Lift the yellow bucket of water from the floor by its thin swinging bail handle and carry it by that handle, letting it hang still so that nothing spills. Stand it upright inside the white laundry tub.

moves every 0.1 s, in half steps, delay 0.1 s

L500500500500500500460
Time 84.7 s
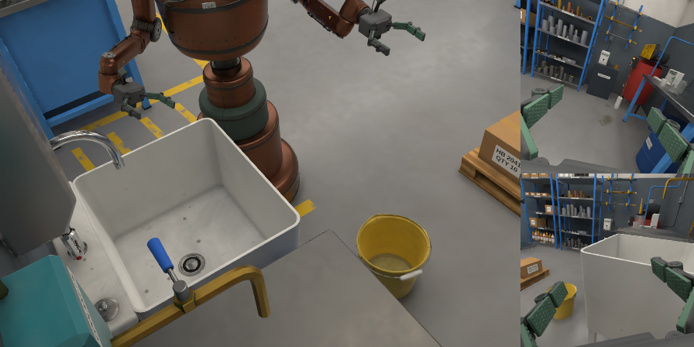C546 R385761590576507435441465427138e357754721 L593728605553507415416493447138e511733734

L499502497499498502460
L501508491501496503460
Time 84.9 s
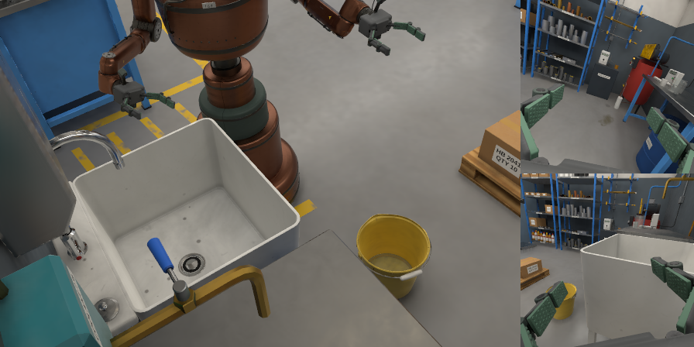C546 R385761590576507435441465427138e357754721 L593728605553507415416493447134e511733734

L500518481502494508460
L501532468504490512460
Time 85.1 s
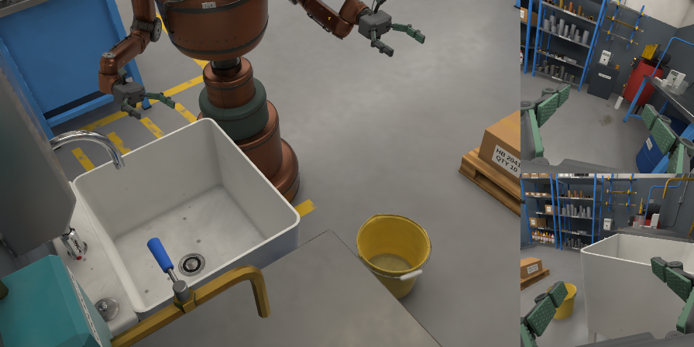C546 R385761590576507435441465427138e357754721 L594729604554508416416492446118e511734733

L501546453504484519463
L502560440507478523500
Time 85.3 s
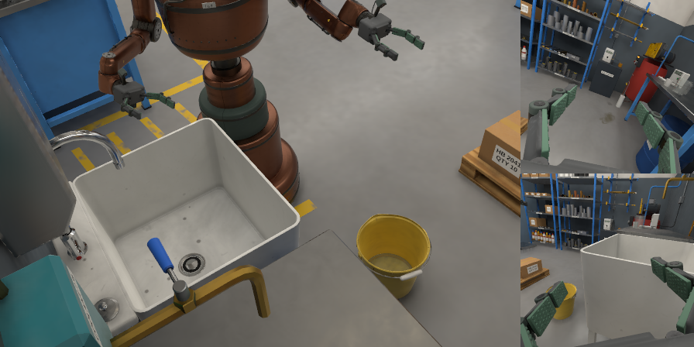C546 R385761591576507435441465427138e357754721 L594732601556511418418489443100e512736731

L502568430508474529500
L504574427509472531500e497562385
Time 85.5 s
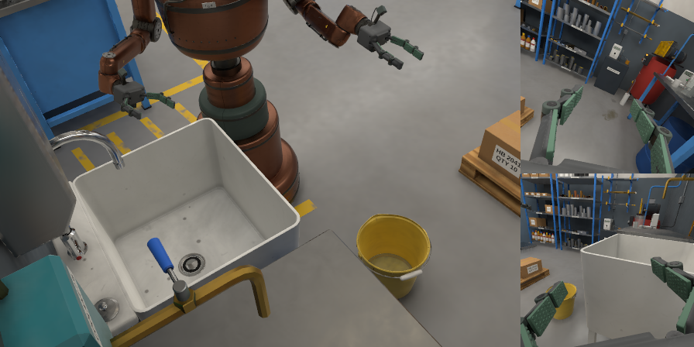C546 R385761590576507435441465427138e357754721 L594737595560517422424485437082e512740725

L503576424509472531500
L503574424509472531500
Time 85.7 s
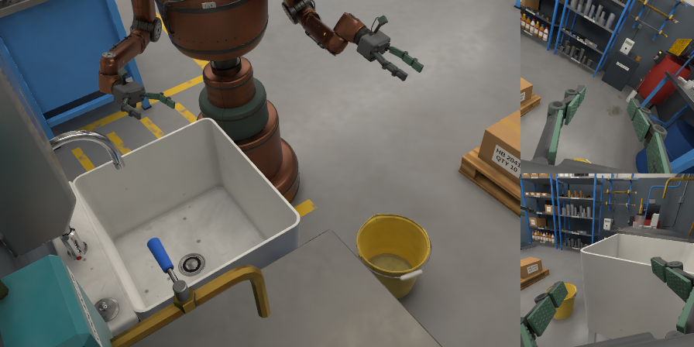C546 R385761591576507435441465427138e357754721 L594744589565525428431479431077e512746715

L500574425510472530500
L502574426509472531500
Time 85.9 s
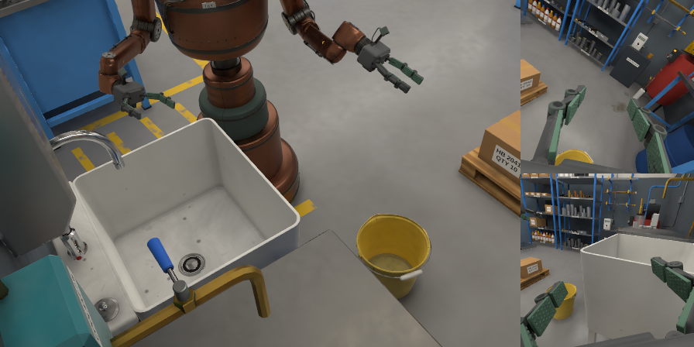C546 R385761590576507435441465427138e357754721 L594751582568533434439475425077e511751704

L502574426509472531500e485530363
L504572427507472530500
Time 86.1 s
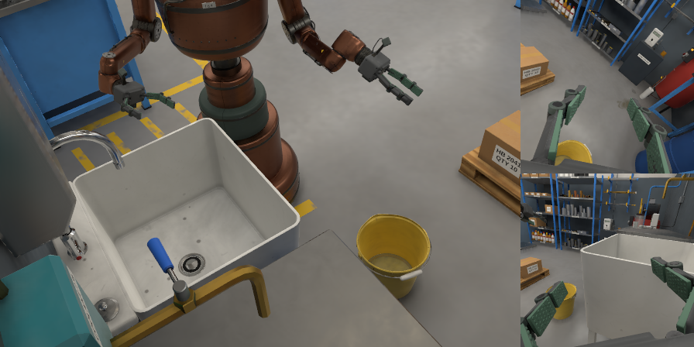C546 R385761590576507435441465427138e357754721 L595758575570541441448472419077e510754692

L499566433508474529500
L500556443507478523500
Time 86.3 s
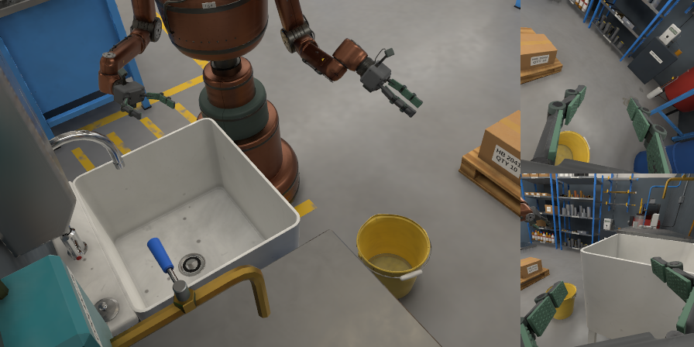C546 R385761590576507435441465427138e357754721 L595764569570548448458469415077e508756680

L500540460505484518500
L501528472504490512500
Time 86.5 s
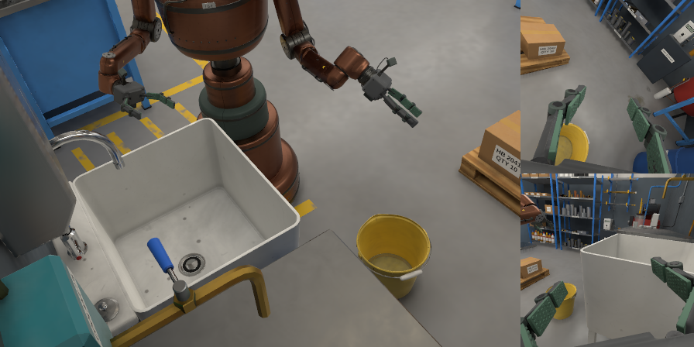C546 R385761590576507435441465427138e357754721 L595769564570555454466469411077e507757670

L500516486503494507500
hold
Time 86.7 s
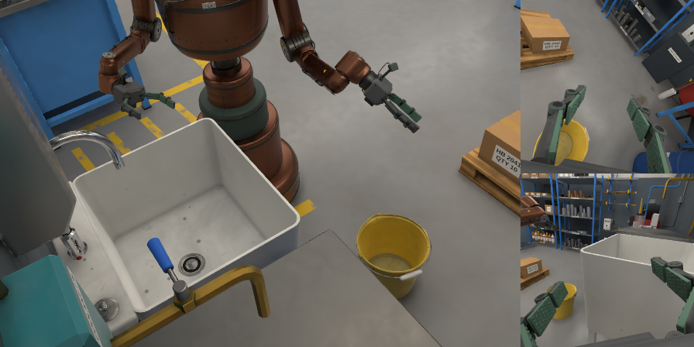C546 R385761590576507435441465427138e357754721 L595771561569557457470468410077e507757665

hold
hold
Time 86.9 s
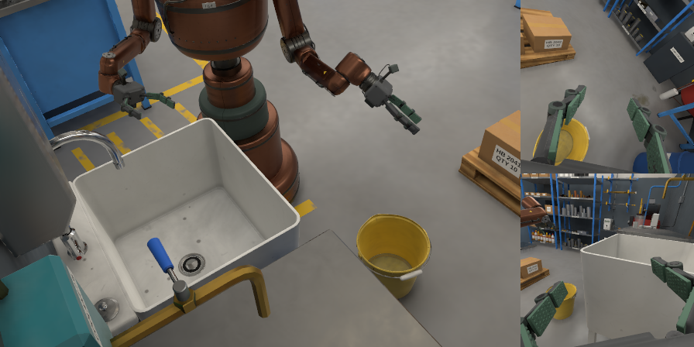C546 R385761590576507435441465427138e357754721 L595772561570558458471469410077e507756663

L500500500
R500504500 L500504500
R500510500e489508502 L500510500e512508507
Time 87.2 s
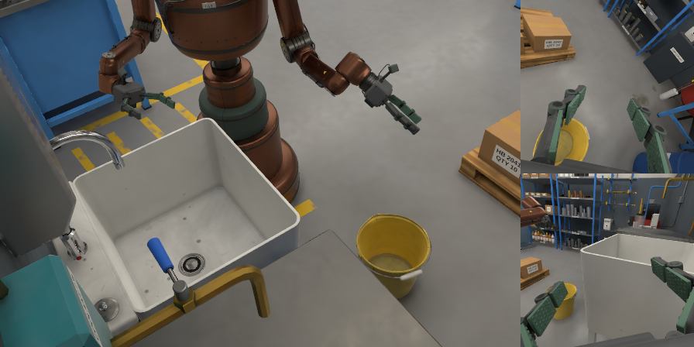C546 R385761590576507435441465427138e357754721 L595772561569558457471469410077e507756663

R500518500e483514504 L500518500e519516512
R500528500e481524504 L500526500e525526513
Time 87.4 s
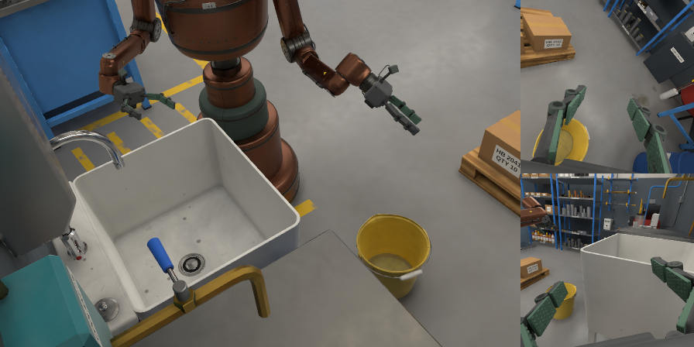C546 R385762590576507435441465427138e356755721 L595773561570558458471469410077e508757663

R500534500e483530504 L500534500e523532512
R499542502e485538502 L502540501e523540512
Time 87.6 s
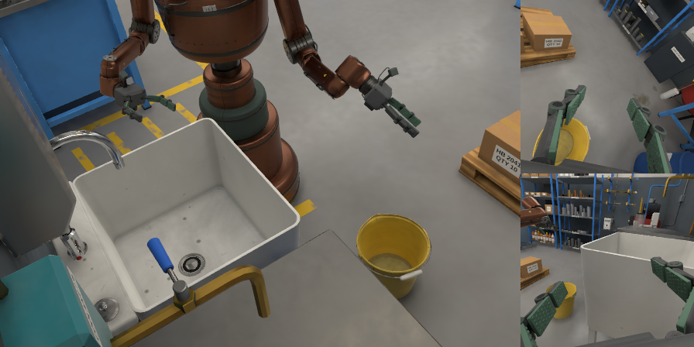C546 R385765590576507435441465427138e354756721 L595776561570558458471469410077e510759664

R499548502e486544503 L500548500e523544512
R500554500e486546503 L500554500e520548513
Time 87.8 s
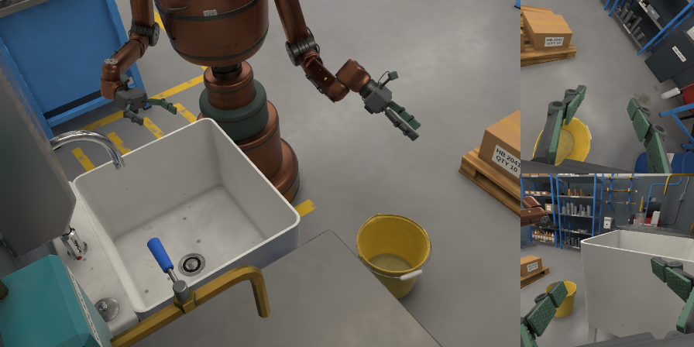C546 R385769591576507435441465427138e353759721 L595780561569558458471469410077e512762666

R500562500e487546501 L500562500e520548513
R500562500e487546501 L500564500e516548512
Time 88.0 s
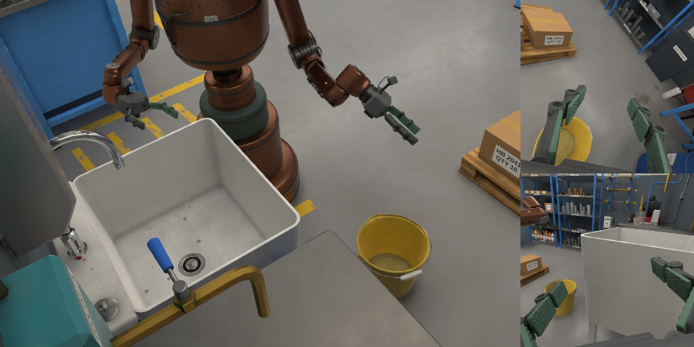C546 R385772591576507435441465427138e352764722 L595783561570558458471469410077e514766667

R500558500e490546501 L500558500e515548510
R500554500e490546501 L500554500e515546507
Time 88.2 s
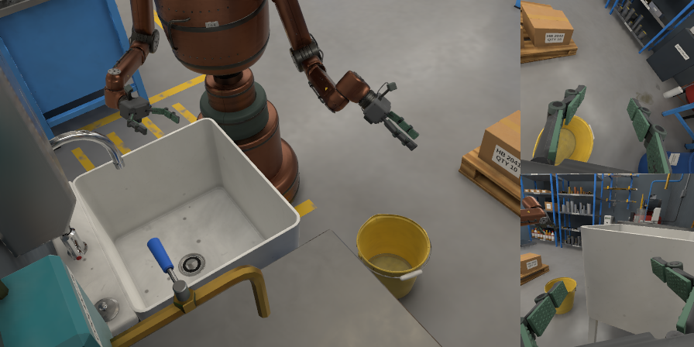C546 R385779591576507435441465427138e351768722 L595791561570558458471469410077e515770668

R500548500e490546501 L500548500e513546506
R500548500e490546501 L499548502e513546506
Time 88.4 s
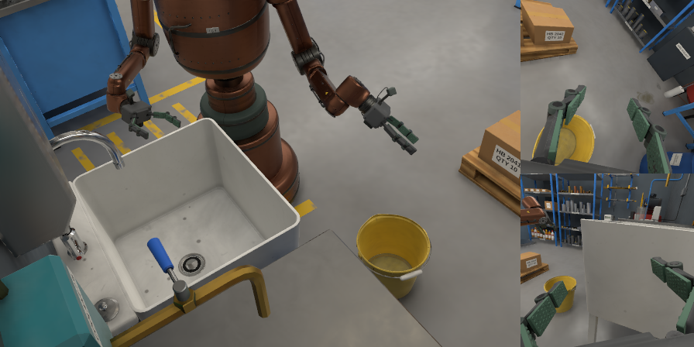C546 R385784591576507435441465427138e350772722 L595795561570558458471469410077e516775668

R500548500e490546501 L499548502e513546506
R500552500e493546500 L499552502e513546506
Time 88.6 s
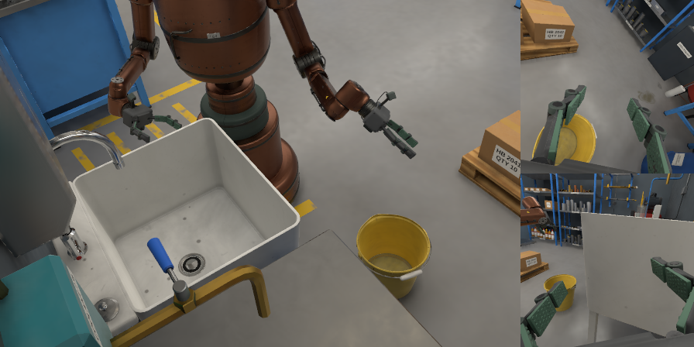C546 R385788590576507435441465427138e349776722 L595799561570558458471469410077e517779669

R500550500e493546500 L500550500e511546505
R500552500e493546500 L500552500e512546503
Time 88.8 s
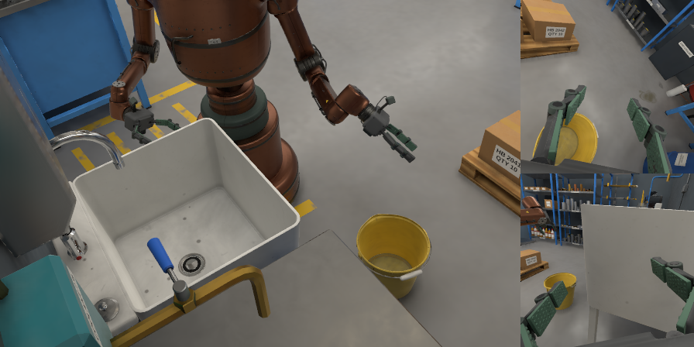C546 R385793591576507435441465427138e348780722 L595804561570558458471469410077e519783670

R500550500e492546502 L500550500e512546503
R499554502503500499500e493546500 L502552501e511546505
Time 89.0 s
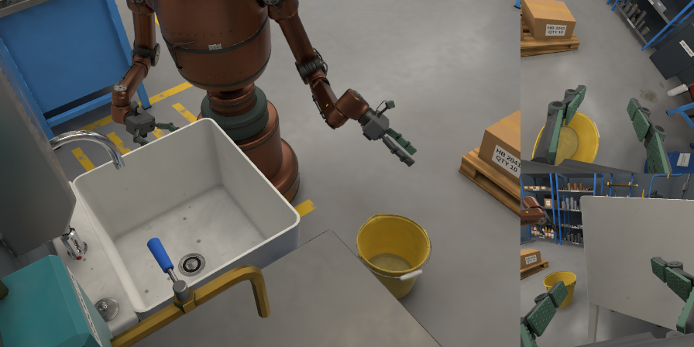C546 R385798590576507435441465427138e348784722 L595809561570558458471469410077e520787670

R500550500e493546500 L500550500e511546505
R499554502e491546499 L500552500e511546505
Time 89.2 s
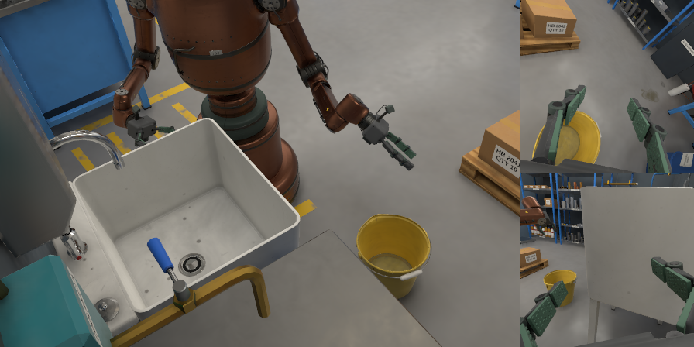C546 R385802591576507435441466427138e347788722 L595813561570558458471469410077e521791670

R500552500e491546499 L500552500e511546505
R500552500e491544499 L500550500e511546502
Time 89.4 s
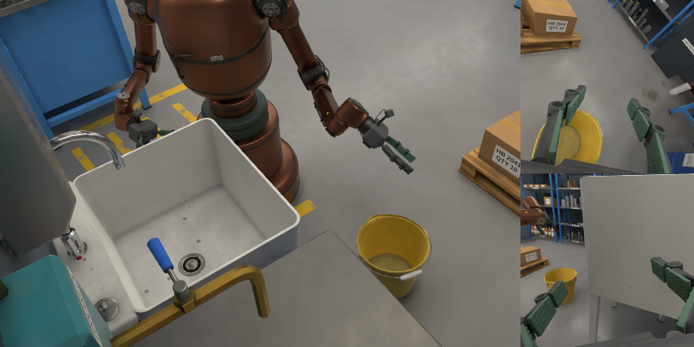C546 R385807591576508435441466427138e346792722 L595818561570558458471469410077e521795671

R500552500e493544500 L500552500502500501500e510544504
R500552500e493544500 L500550500e510542504
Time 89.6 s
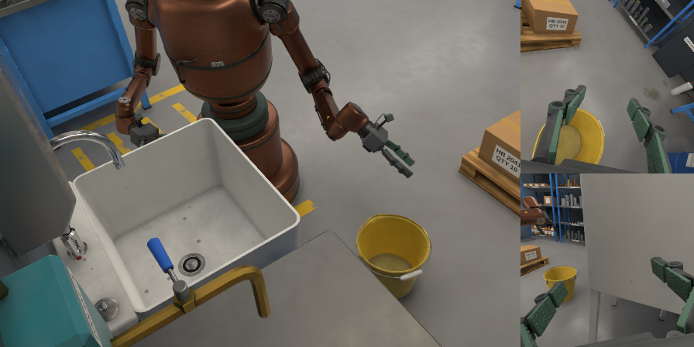C546 R385811591576508435441466427138e345796722 L595822561570558458471469410077e522799671

R500550500e493542500 L500550500e511542505
R500548500e493542500 L500548500e510542506
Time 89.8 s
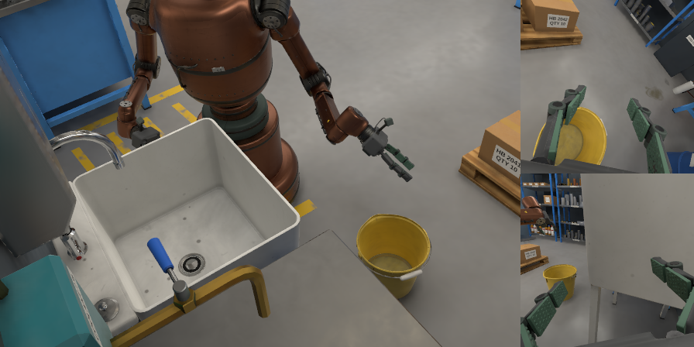C546 R385816591576508435441466427138e345800722 L595827561569559458471469409077e523803671

R500550500e493542500 L500552500e510542506
R500550500e493542500 L502550501e508542505
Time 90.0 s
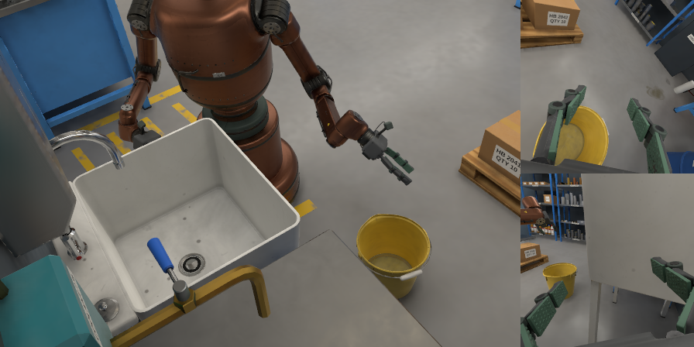C546 R385821591576508435441466427138e344804722 L595832561569559458471469409077e524807672

R500548500e491542499 L502548501e510540506
R499550502e491542499 L500548500e510540506
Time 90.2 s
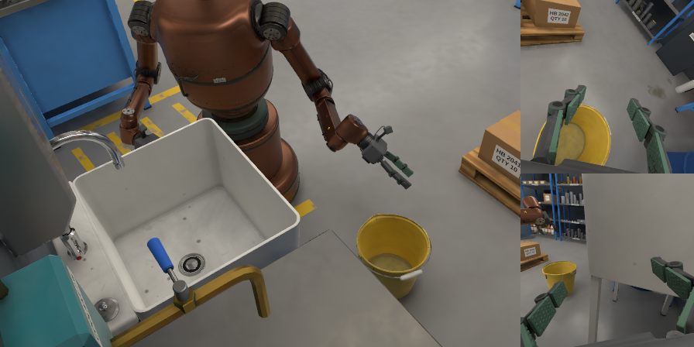C546 R385825590576508435441466427138e343808722 L595836561569559458471469409077e525811672

R499552502e491542499 L499550502e510540506
R500552500e493542500 L500554500e508540505
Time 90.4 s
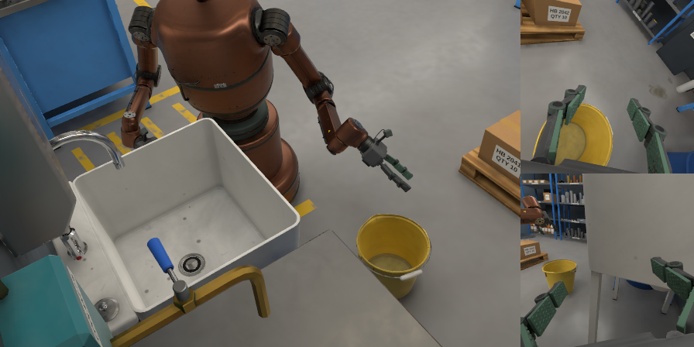C546 R385830591576508435441466427138e343811722 L595841561569559458471469409077e526814673

R500550500e492542497 L500552500e508538505
R500550500e492540497 L500550500e510538504
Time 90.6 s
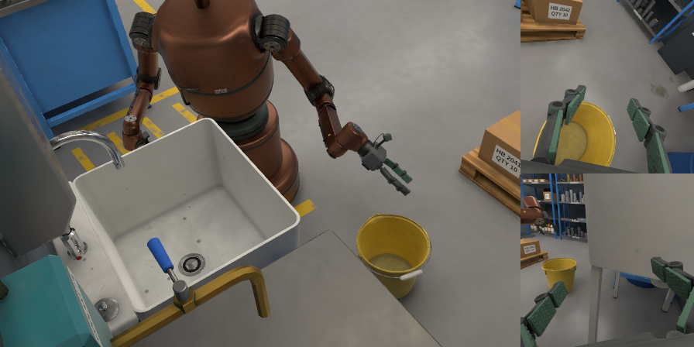C546 R385834591576508435441466427138e342815722 L595845561569559458471469409077e527818673

R500548500e491540499 L500548500e510536506
R500548500e491540499 L500548500e511536505
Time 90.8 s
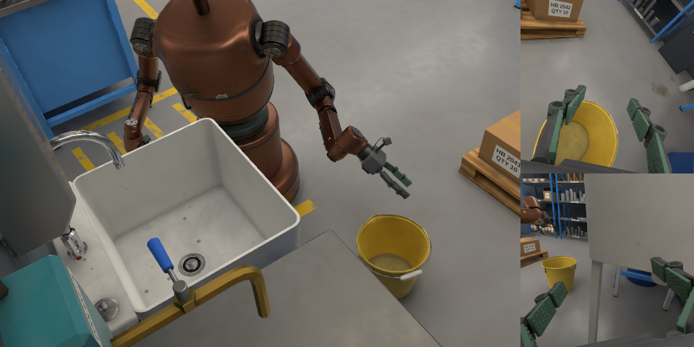C546 R385838591576508435441466427138e341819722 L595849561569559458471469409077e528821674

R500548500e491540499 L500550500e511534505
R500552500e492538497 L500550500e511534505
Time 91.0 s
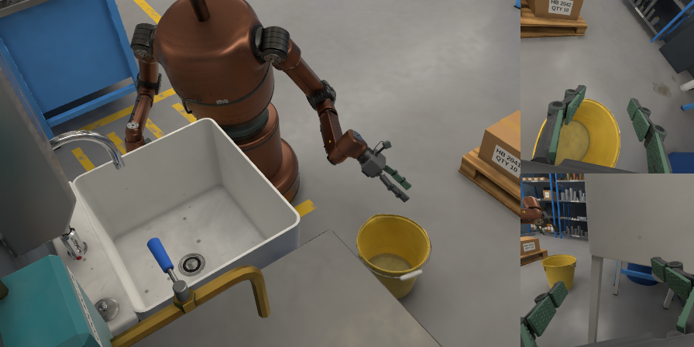C546 R385843591576508435441466427138e340822722 L595854561569559458471469409077e529824674

R500548500e492538497 L500548500e510532506
R500548500e489536498 L500548500e511530505
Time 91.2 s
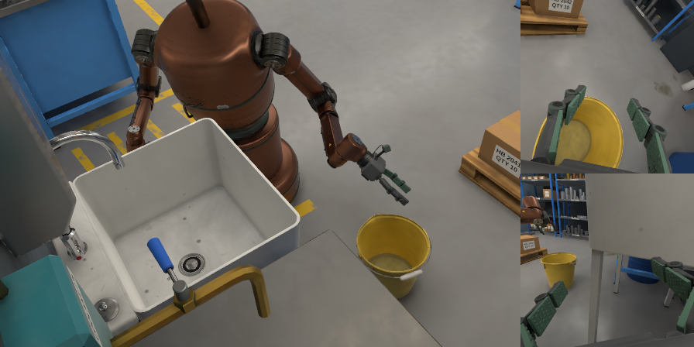C546 R385847591576508435441466427138e340825722 L595858561569559458471469409077e530827674

R500546500e489536498 L500548500e513528506
R500546500e488534497 L500546500e515526507
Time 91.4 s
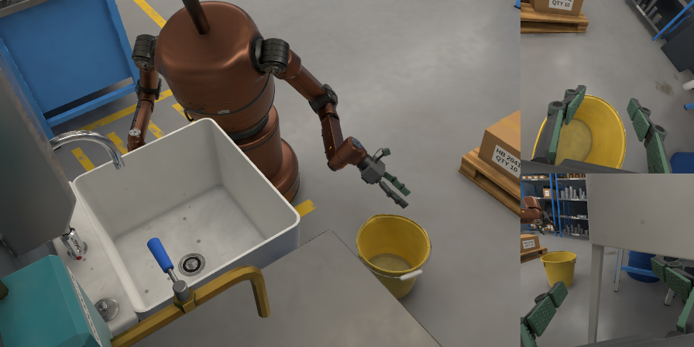C546 R385851591576508435441466427138e339829722 L595862561569559458471469409077e531830675

R500540500497500501500e487534499 L500540500498500499500e515524507
R500534500e487530499 L500534500e516522505
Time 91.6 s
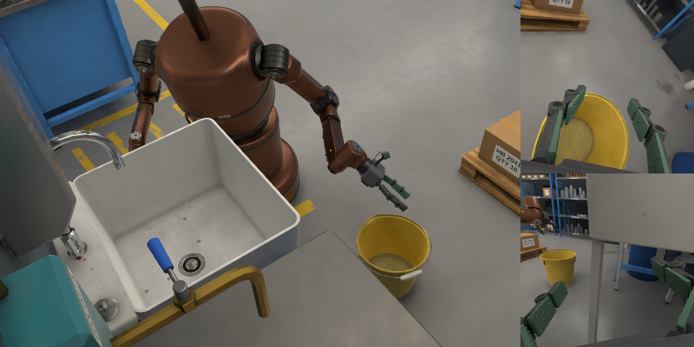C546 R385856590576508435441466427138e338832721 L595867561569559458471469409077e532833675

R500526500e487524499 L500526500e516514505
R500518500e487514499 L498518499e517504503
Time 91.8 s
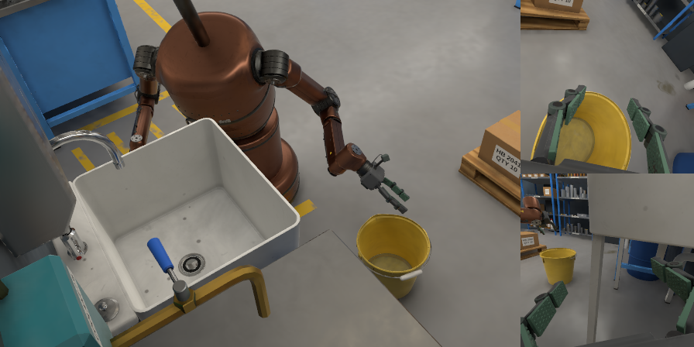C546 R385859590576507435441465427138e336835721 L595870561570558458471469410077e533835676

Re488506500 Le517496503
L500504500
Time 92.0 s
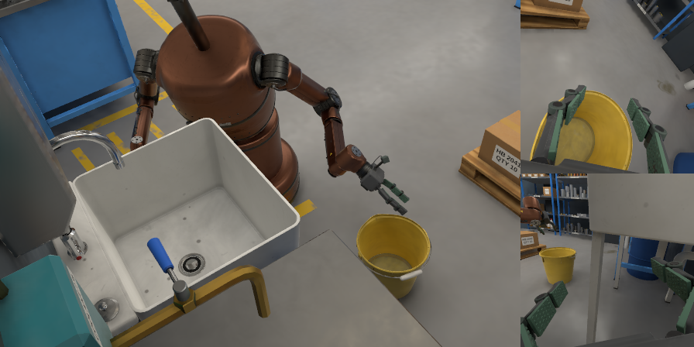C546 R385860590576507435441465427138e335836721 L595871561570558457471468410077e535835676

hold
hold
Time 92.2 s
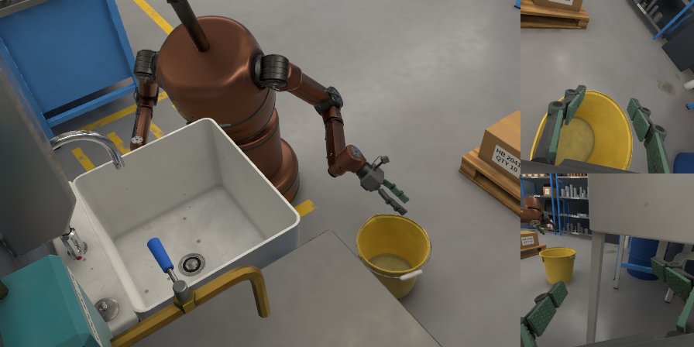C546 R385860590576507435441465427138e334836721 L595872561570558457471469410077e536835676

hold
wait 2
L500504496501498503500
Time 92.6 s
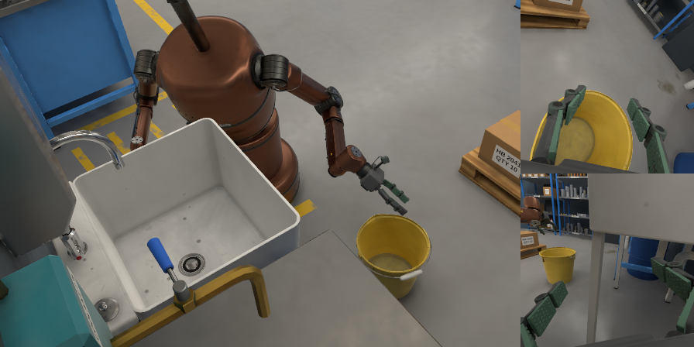C546 R385860590576507435441465427138e334836721 L595872561570558458471469410077e536835676

L500510488501496506500
L500518474502492511500
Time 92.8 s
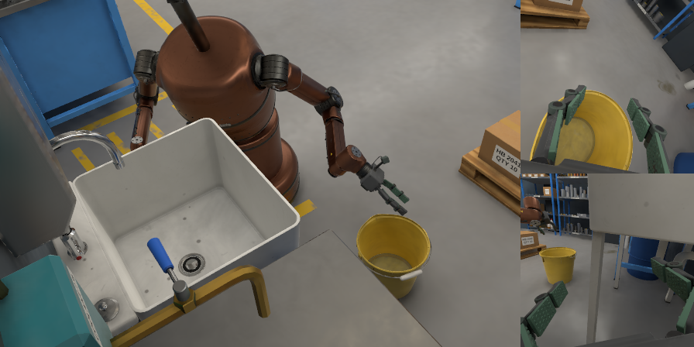C546 R385861590576507435441465427138e334836721 L595872561569558458471469410077e536835676

L500528462502486515500
L499538445502480523500
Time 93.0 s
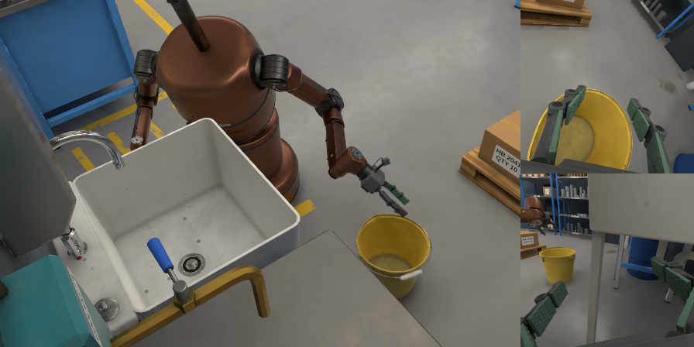C546 R385861590576507435441465427138e334836721 L595873559569560459474468409077e537836673

L498548435505476529500
L497554422506474532500
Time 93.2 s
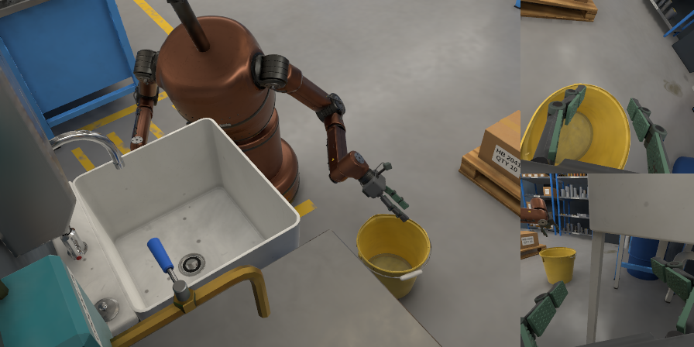C546 R385861590576507435441465427138e334836721 L595876555567565463481468407077e537839666

L495556419507474533500
L490560411507472533500
